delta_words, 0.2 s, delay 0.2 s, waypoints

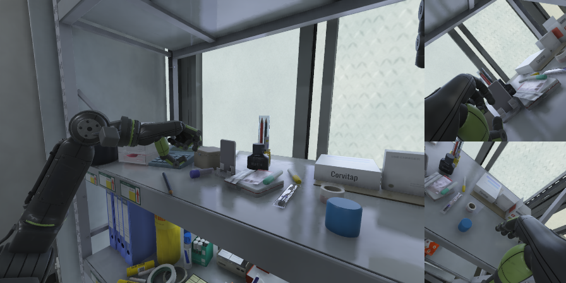R 163 -56 129, 0 100 0, 62 0 79, 96, tips 15 -12 123, 21 106 124, 4 106 125, -13 107 122, -28 104 102. L -50 101 457, 57 75 33, -68 66 -32, 11, tips 17 -28 106, 18 -66 108, 6 -43 75, -10 -40 67, -21 -39 60. Camera 1496, 0 14 99, 100 0 0

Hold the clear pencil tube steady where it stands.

R right 2 away 2 tipaway 0 L left 20 down 10 near 5 tipnear 3 cw 1 tipleft 17 close 1t501500500i500500500m500500500r500499500l500500500
